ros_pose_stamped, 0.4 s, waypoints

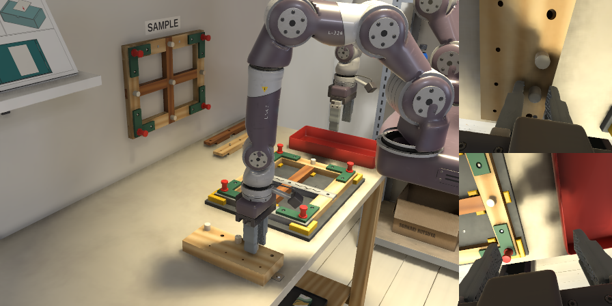R 356 -211 147, 0 0 -100, 0 -100 0, 94. L 316 362 34, -1 0 -100, 0 -100 0, 30. Base. Camera -126 1135 647, 51 -76 -40, -83 -56 2
right_pose: {position: {x: 0.3557, y: -0.2107, z: 0.1475}, orientation: {x: 1.000, y: 0.000, z: -0.001, w: 0.000}}
right_gripper: {position: 0.0940}
left_pose: {position: {x: 0.3162, y: 0.3618, z: 0.0338}, orientation: {x: 1.000, y: 0.000, z: -0.004, w: 0.001}}
left_gripper: {position: 0.0300}
base: {forward: 0.0000, left: 0.0000, turn_left: 0.000}

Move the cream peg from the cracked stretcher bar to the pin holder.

right_pose: {position: {x: 0.3556, y: -0.2107, z: 0.1475}, orientation: {x: 1.000, y: 0.000, z: -0.001, w: 0.000}}
left_pose: {position: {x: 0.3171, y: 0.3623, z: 0.0453}, orientation: {x: 1.000, y: 0.000, z: -0.005, w: 0.001}}
left_gripper: {position: 0.0299}
base: {forward: -0.0001, left: 0.0002, turn_left: 0.000}
